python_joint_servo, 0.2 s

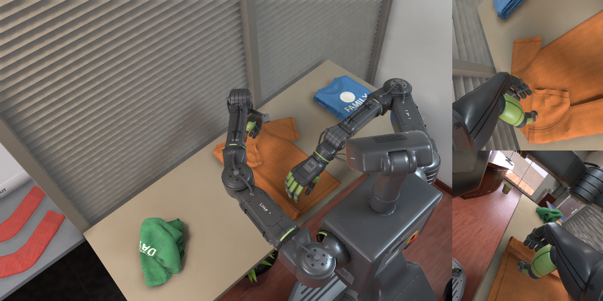R joints 84 45 -85 139 80 -41 12, 275 18 77, -1 28 -96, 8 96 28, 36, tips 15 22 124, 21 72 125, 4 72 125, -13 73 122, -28 75 109. L joints 95 0 -83 47 93 -85 -35, 577 -14 88, 1 40 -92, -17 90 39, 36, tips 15 -22 125, 21 -73 126, 4 -72 125, -13 -73 121, -28 -75 109. Torso joints 383. Base. Camera -206 561 1290, 52 -31 -79, -63 -77 -12
right.servo_j([1.470, 0.788, -1.486, 2.423, 1.388, -0.714, 0.215])
right.gripper.move(0.036)
right.move_thumb(0.015, 0.022, 0.124)
right.move_index(0.021, 0.072, 0.125)
right.move_middle(0.004, 0.072, 0.125)
right.move_ring(-0.013, 0.073, 0.122)
right.move_little(-0.028, 0.075, 0.109)
left.servo_j([1.652, 0.007, -1.449, 0.815, 1.625, -1.477, -0.616])
left.gripper.move(0.036)
left.move_thumb(0.015, -0.022, 0.125)
left.move_index(0.021, -0.073, 0.126)
left.move_middle(0.004, -0.072, 0.125)
left.move_ring(-0.013, -0.073, 0.121)
left.move_little(-0.028, -0.075, 0.109)
torso.move(0.383)
base.move(0.000, 0.000, 0.000)

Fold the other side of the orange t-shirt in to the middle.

right.servo_j([1.515, 0.878, -1.462, 2.408, 1.577, -0.752, 0.059])
right.move_ring(-0.013, 0.072, 0.121)
right.move_little(-0.028, 0.074, 0.109)
left.servo_j([1.672, 0.085, -1.468, 0.928, 1.679, -1.454, -0.581])
left.move_little(-0.028, -0.074, 0.109)
